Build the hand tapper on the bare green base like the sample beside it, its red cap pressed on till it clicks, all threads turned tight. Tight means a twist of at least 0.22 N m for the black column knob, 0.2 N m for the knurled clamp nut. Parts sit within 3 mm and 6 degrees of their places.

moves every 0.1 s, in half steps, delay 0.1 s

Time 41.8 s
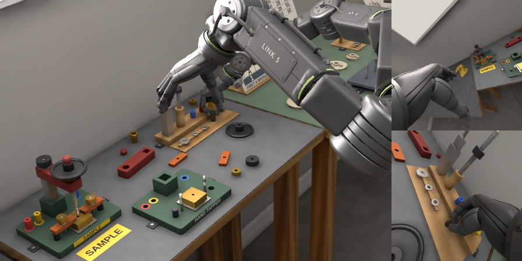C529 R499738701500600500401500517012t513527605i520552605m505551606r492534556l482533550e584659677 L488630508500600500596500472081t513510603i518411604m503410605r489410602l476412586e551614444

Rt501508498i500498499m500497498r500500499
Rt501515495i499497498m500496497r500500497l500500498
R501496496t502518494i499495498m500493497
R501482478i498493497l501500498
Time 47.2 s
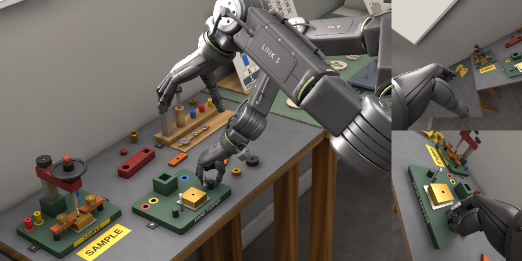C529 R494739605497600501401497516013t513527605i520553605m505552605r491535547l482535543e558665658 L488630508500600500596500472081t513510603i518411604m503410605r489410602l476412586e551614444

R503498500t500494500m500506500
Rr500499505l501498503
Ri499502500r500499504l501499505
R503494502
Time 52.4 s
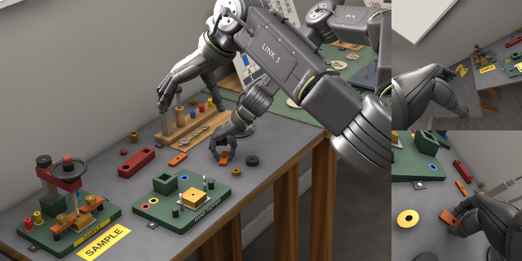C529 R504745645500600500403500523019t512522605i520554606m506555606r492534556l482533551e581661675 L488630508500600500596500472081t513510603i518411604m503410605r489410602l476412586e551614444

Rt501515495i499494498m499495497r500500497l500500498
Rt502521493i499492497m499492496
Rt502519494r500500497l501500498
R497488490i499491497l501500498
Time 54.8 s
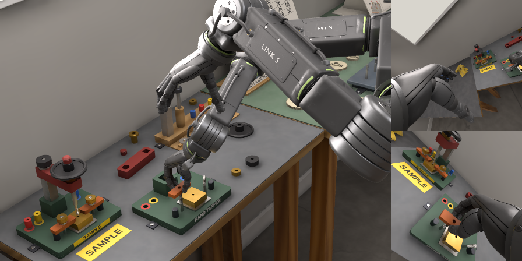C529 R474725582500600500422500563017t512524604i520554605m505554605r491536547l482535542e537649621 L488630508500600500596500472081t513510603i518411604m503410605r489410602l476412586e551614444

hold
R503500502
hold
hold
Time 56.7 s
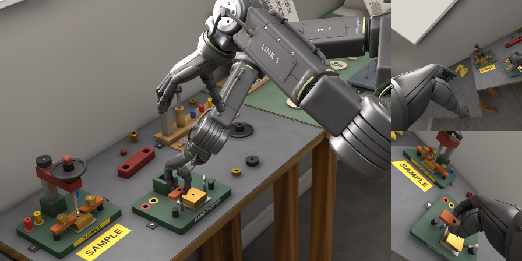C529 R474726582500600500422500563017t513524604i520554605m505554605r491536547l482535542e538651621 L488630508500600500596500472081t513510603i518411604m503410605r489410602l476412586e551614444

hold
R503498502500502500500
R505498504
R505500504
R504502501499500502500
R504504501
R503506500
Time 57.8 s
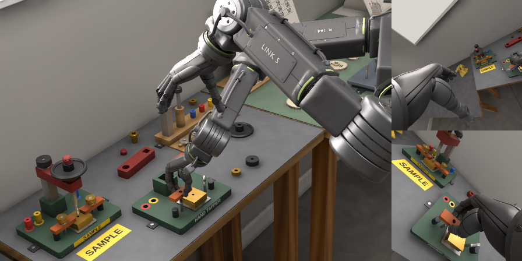C529 R475728582499600500423500563017t512524604i520554605m505554605r491536547l482535542e538652621 L488630508500600500596500472081t513510603i518411604m503410605r489410602l476412586e551614444

R503512502
R503512502
R504512501
R503512500
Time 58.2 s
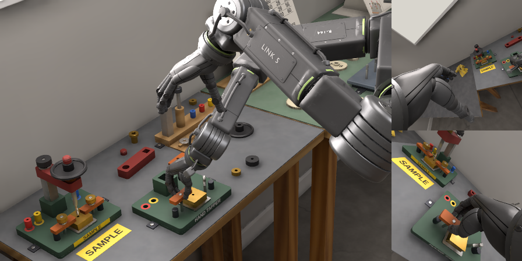C529 R474730582499600500423500563017t512524605i520554605m505554605r491536547l482535542e538654621 L488630508500600500596500472081t513510603i518411604m503410605r489410602l476412586e551614444

R503512500
R502512501
R503510502
R503512502e503520500
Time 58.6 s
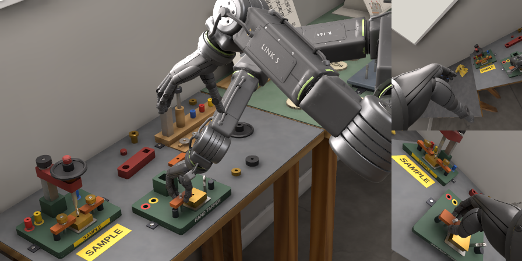C529 R474732582499600500423500563017t512524605i520554605m505554605r491536547l482535542e538655620 L488630508500600500596500472081t513510603i518411604m503410605r489410602l476412586e551614444

R504512501e503526500
R503510502e503524500
Re501516498
hold
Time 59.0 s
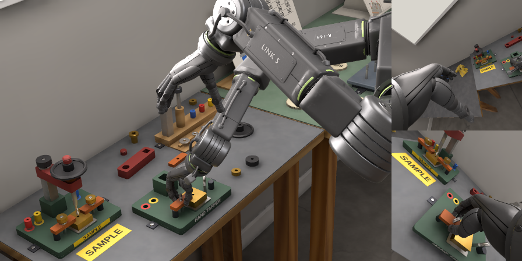C529 R474734582499600500423500563017t512524605i520554605m505554605r491536547l482535542e538658620 L488630508500600500596500472081t513510603i518411604m503410605r489410602l476412586e551614444

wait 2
Rt501514496i499493498m500494498
Rt500505499i500498499m500498499
Rt500499500i500501500m500501500
Rt500499500i500501500m500501500
Rt500498500i500502500m500502500
R503500500t500498500i500502500m500502500
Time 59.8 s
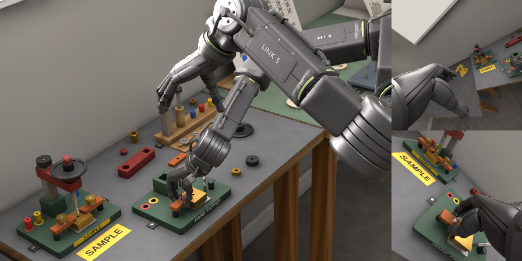C529 R475735582499600500423500563021t512522605i520555605m505556605r491536547l482535542e538659620 L488630508500600500596500472081t513510603i518411604m503410605r489410602l476412586e551614444

Rt500494500i500505500m500505500r500499501l500500501
Rt500496500i500504500r500498503l501498502
Rr500499505l500499503
Rl501498505
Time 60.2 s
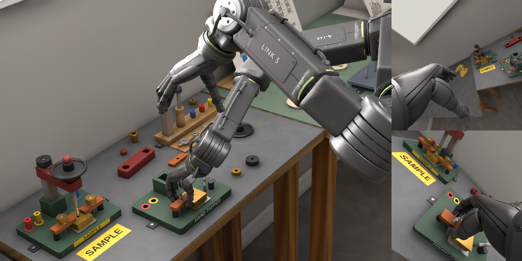C529 R475735582499600500423500563030t512518605i520560605m505560605r492534549l482534544e538659620 L488630508500600500596500472081t513510603i518411604m503410605r489410602l476412586e551614444

R502494501r500500502
R503474502r500500502l500500503
R502454507t501498500i500502500m500502500l500500502
R502444534r500500502
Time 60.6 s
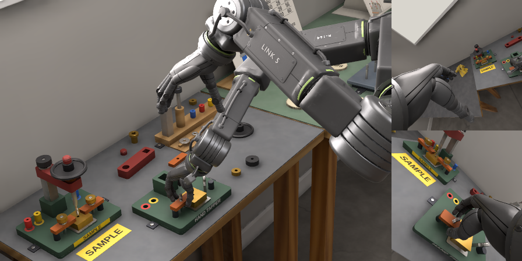C529 R474733582499600500423500563031t512518605i520561605m505561605r492534553l482533548e538659620 L488630508500600500596500472081t513510603i518411604m503410605r489410602l476412586e551614444

R499450567r500500502
R495466605l500500501e517468576
R496486628r500500501e524476584
R495498642500498500500r500500501
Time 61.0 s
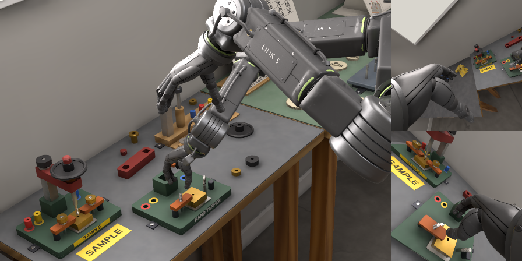C529 R474726592499600500423499563034t513516605i520562605m505563605r492534555l482533550e540654629 L488630508500600500596500472081t513510603i518411604m503410605r489410602l476412586e551614444

R497506646
R496506648501498498500
R496506648e540500573
R496508648e539500565
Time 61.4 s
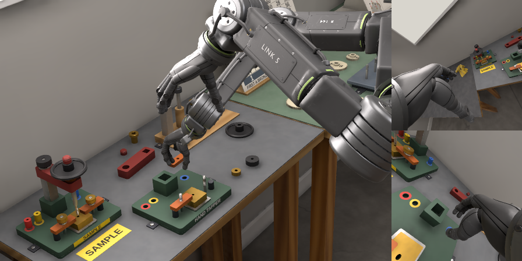C529 R473727615500600500422500563034t513516605i520562605m505563605r492534555l482533550e545652643 L488630508500600500596500472081t513510603i518411604m503410605r489410602l476412586e551614444

R495508645500498500500e541498559
R496514638e532508547
R498520622e526514535
R500526593e519520522
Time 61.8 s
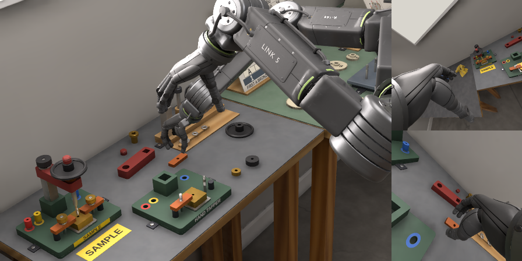C529 R471729638500600500421501562034t513516605i520562605m505563605r492534555l482533550e551651653 L488630508500600500596500472081t513510603i518411604m503410605r489410602l476412586e551614444

R499528560e511518508
R501526531
R502522514
R502514504
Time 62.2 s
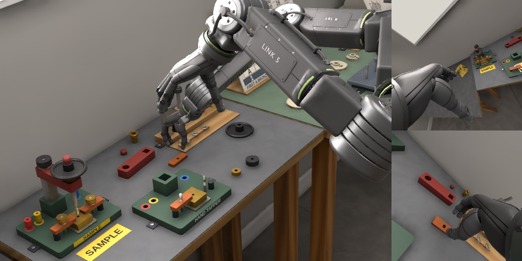C529 R471733647500600500421500562034t513516605i520562605m505563605r492534555l482533550e554654656 L488630508500600500596500472081t513510603i518411604m503410605r489410602l476412586e551614444

R502508501
R503504500
hold
hold
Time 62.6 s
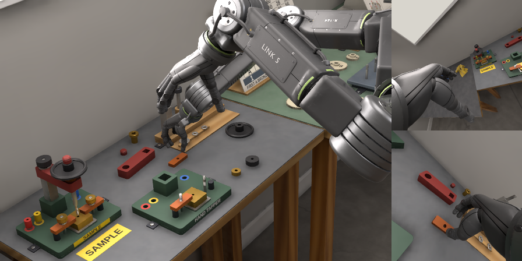C529 R471735648500600500421500562034t513516605i520562605m505563605r492534555l482533550e554655655 L488630508500600500596500472081t513510603i518411604m503410605r489410602l476412586e551614444

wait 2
R504516501500498500500
R504534501t500503500i500498500m500497500
R504548501t500505499i500499500m500498499
R504550501t500511498i500496500m500495499r500500498l501500499
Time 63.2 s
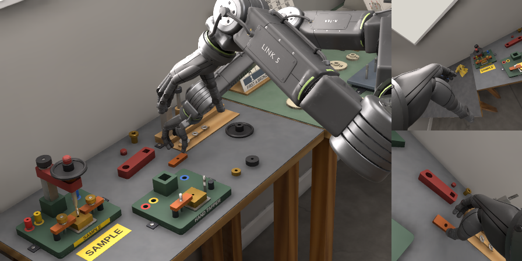C529 R471737648500600500421500561033t513516605i520562605m505562605r492534555l482533550e554657655 L488630508500600500596500472081t513510603i518411604m503410605r489410602l476412586e551614444

R503544500t500502500i500499500m500499500r500499500l501500500
R502532501t500506499i500497500m500497500r500500499l500500499
R502520501t500496501i500500501m500501501r500500501l500500501
Rt500496500i500501500
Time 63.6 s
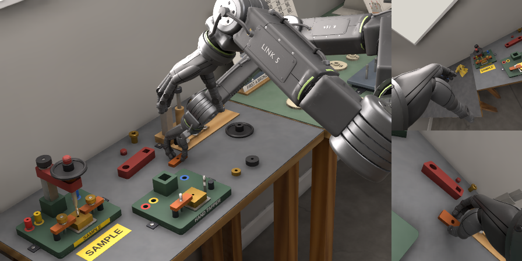C529 R471744648500600500421500561024t513523604i520559605m505559605r492534555l482533550e553662652 L488630508500600500596500472081t513510603i518411604m503410605r489410602l476412586e551614444

Rt500495501i500501500
Rt500498500m500501500
Ri500501500
Rt500498500m500501500
R504502501
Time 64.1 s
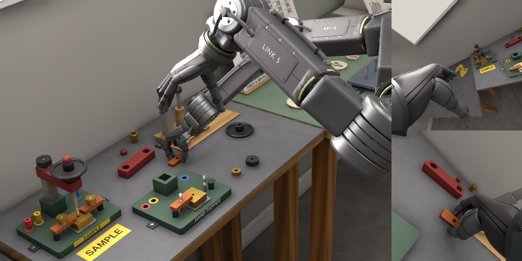C529 R471745648500600500421500561026t513520604i520559605m505559605r492534555l482533550e553663652 L488630508500600500596500472081t513510603i518411604m503410605r489410602l476412586e551614444

R504498501
Rt500503500i500496500m500496500
hold
R503498500t500504500m500495500
Rt500503500i500496500m500495500
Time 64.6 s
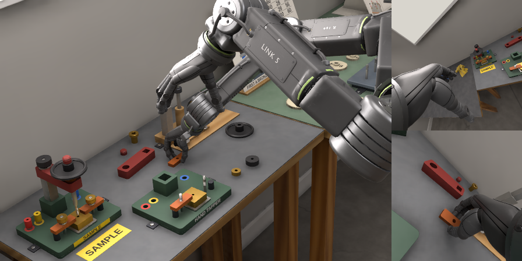C529 R471745648500600500421500561022t513522604i520556605m505556605r492534555l482533550e553662652 L488630508500600500596500472081t513510603i518411604m503410605r489410602l476412586e551614444

Rt500501500i500496500m500500501
R503498500i500501500m500499500
Rt500507498i500498499m500497498r500500499l500500499
Rt501514496i499495498m500493497r500500497l500500498
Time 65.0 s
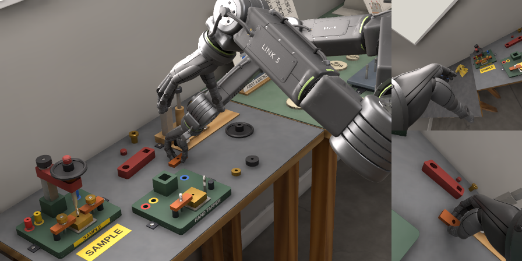C529 R471745648500600500421500561020t513522604i520555605m505555606r492534555l482533550e553662652 L488630508500600500596500472081t513510603i518411604m503410605r489410602l476412586e551614444

Rt502517495i499492498m500492497l501500498
Rl501500498
R507486490t501516495i499492498m499491497r500500498l501500498
R512466474r500500498e500472507
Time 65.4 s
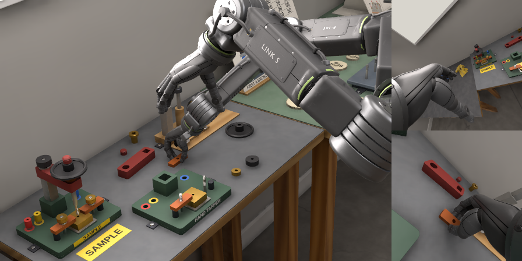C529 R471745648500600500421500561017t513524604i520554605m506554605r492534553l483533548e553662652 L488630508500600500596500472081t513510603i518411604m503410605r489410602l476412586e551614444

R524446445r500500498l500500498
R536434414500502500500r500500498l500500498
R547434390
R552436376500502500500r500500498l500500498e486460489
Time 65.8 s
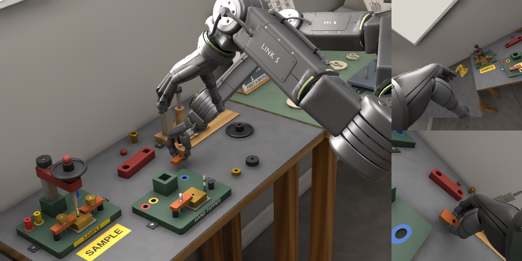C529 R475737639500600500421500561017t513524604i520554605m505554605r492534550l482533545e553657654 L488630508500600500596500472081t513510603i518411604m503410605r489410602l476412586e551614444

R554438370500502500500
R554438367e475462471
R554442370e466452456
R550448375500502500500r500501499l500501499e459444438
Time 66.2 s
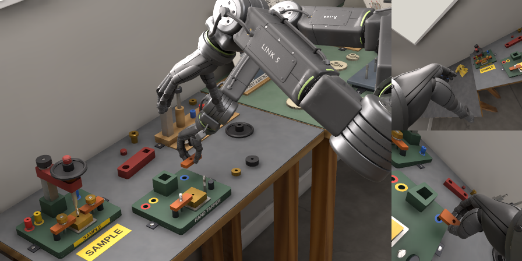C529 R483728618499600500422499562017t513524604i520554605m505553605r492534548l482533544e551651652 L488630508500600500596500472081t513510603i518411604m503410605r489410602l476412586e551613444

R546466394e461438435
R535488421e466450436
R522506451e476468452
R513512477r499501499l500501500
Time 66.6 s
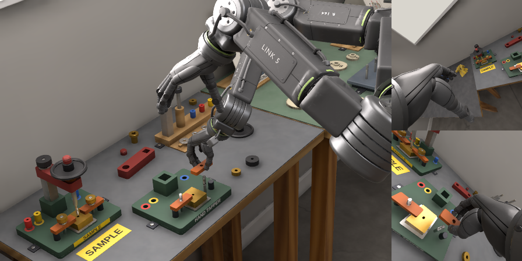C529 R489723602499600500422499563017t513524604i520554605m505553605r492534548l482534543e545642643 L488630508500600500596500472081t513510603i518411604m503410605r489410602l476412586e551614444

R506512492
R504510498
hold
hold
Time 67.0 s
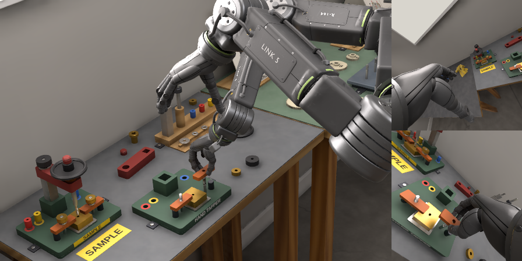C529 R490725600500600500422500563017t513524604i520554605m505553605r491535547l482535543e543641639 L488630508500600500596500472081t513510603i518411604m503410605r489410602l476412586e551614444

hold
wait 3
R502500504500496500500
R502500504500492500500
R502502504
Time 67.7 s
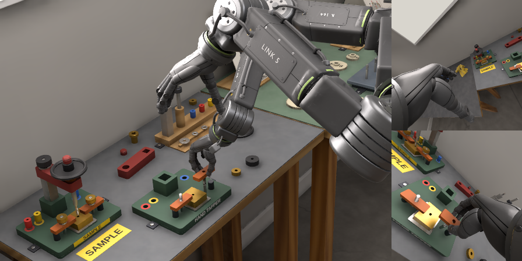C529 R490726600500600500422500563017t513524604i520554605m505553605r491535547l482535543e543641639 L488630508500600500596500472081t513510603i518411604m503410605r489410602l476412586e551614444

R503504502
R502504501
R502506501
R503508500
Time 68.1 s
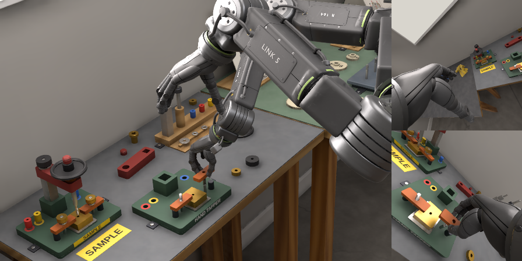C529 R490726600500600500420500560017t513524604i520554605m505553605r491535547l482535543e544642640 L488630508500600500596500472081t513510603i518411604m503410605r489410602l476412586e551614444

R504510501
R504510501
R503512502
R502512501
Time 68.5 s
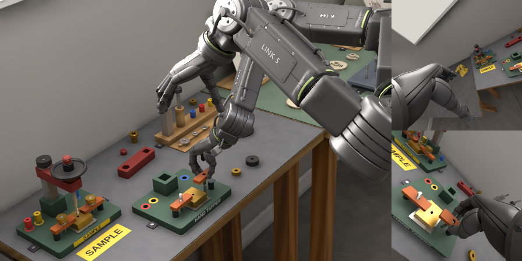C529 R490728600500600500420500560017t513524604i520554605m505553605r491535547l482535543e543643640 L488630508500600500596500472081t513510603i518411604m503410605r489410602l476412586e551614444

R502512501
R502512501
R502512501
R502512501
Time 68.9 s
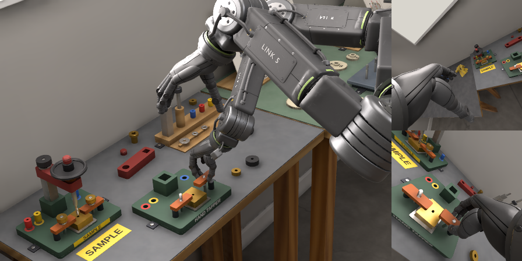C529 R490730600500600500420500560017t513524604i520554605m505554605r491535547l482535543e543645639 L488630508500600500596500472081t513510603i518411604m503410605r489410602l476412586e551614444

R504512501
R504510501
R504510501
R502512501t500516495r500501500
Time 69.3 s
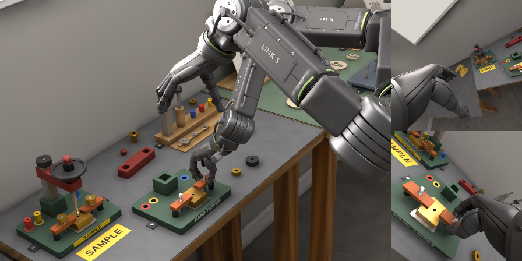C529 R490733600500600500420500560017t513524604i520554605m505554605r491535547l482535543e543646639 L488630508500600500596500472081t513510603i518411604m503410605r489410602l476412586e551614444

R502512501
hold
hold
hold
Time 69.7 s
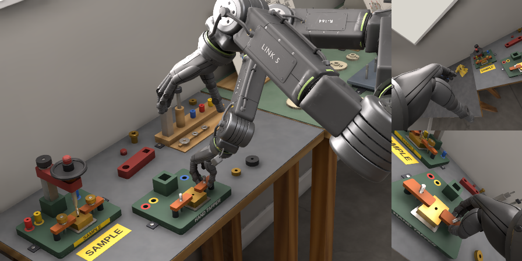C529 R489734600500600500420500560017t512524604i520554605m505554605r491536547l482535543e543648639 L488630508500600500596500472081t513510603i518411604m503410605r489410602l476412586e551614444

Rt500508498i500496499m500496498
Rt500499500i500499500m500499500
Ri500501500m500501500
Rt500499500i500502500m500502500
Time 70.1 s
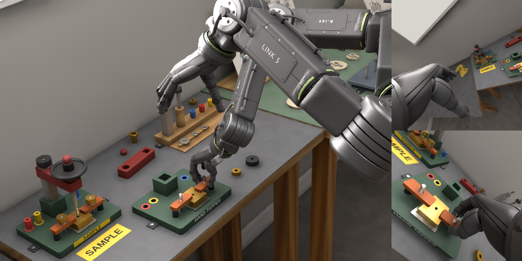C529 R490735600500600500420500560019t512522604i520554605m505554605r491536547l482535543e543648639 L488630508500600500596500472081t513510603i518411604m503410605r489410602l476412586e551614444

Rt500499500i500503500m500502500
Rt500498500i500503500m500503500
R502500501t500496500i500504500m500504500
Rt500497500m500504500r500499502l500500501
Rr500498503l501498503
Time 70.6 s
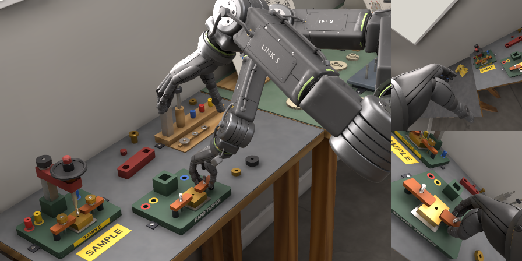C529 R490735600500600500420500560026t512520604i520558605m505558605r491536547l482535543e543648639 L488630508500600500596500472081t513510603i518411604m503410605r489410602l476412586e551614444

Rt501499500i500501500r500499505l501498504
R503486502r500499503l500499502e498484499
R503464502l500500501
R507446518r500500502l500500501
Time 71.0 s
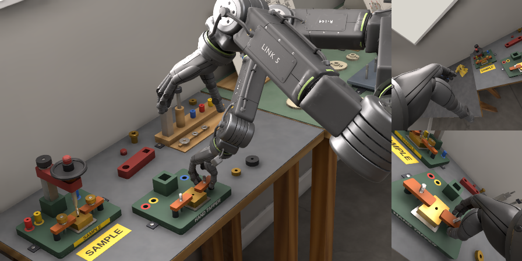C529 R489735600500600500420500560030t513518604i520560605m505560605r491534552l482533547e543648638 L488630508500600500596500472081t513510603i518411604m503410605r489410602l476412586e551614444

R512440550500496500500
R518450585500494500500l501500501
R524466617500490500500r500500502l501500501
R526480633498490499500l500500501e579492611
